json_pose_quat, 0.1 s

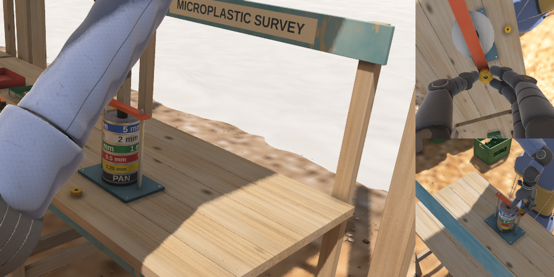R 672 231 260, 0 0 -100, -88 47 0, 20, tips 0 -23 175, 15 19 178, -15 21 178. Base. Camera -196 -837 652, 74 58 -36, 64 -76 9
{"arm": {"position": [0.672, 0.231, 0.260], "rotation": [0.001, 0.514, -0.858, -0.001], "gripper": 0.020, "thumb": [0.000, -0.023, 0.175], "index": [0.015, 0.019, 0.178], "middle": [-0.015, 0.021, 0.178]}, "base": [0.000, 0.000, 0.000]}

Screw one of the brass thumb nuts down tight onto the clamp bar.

{"arm": {"position": [0.674, 0.233, 0.261], "rotation": [0.001, 0.303, -0.953, -0.002], "gripper": 0.005, "thumb": [0.000, -0.015, 0.173], "index": [0.015, 0.009, 0.175], "middle": [-0.015, 0.010, 0.174]}}
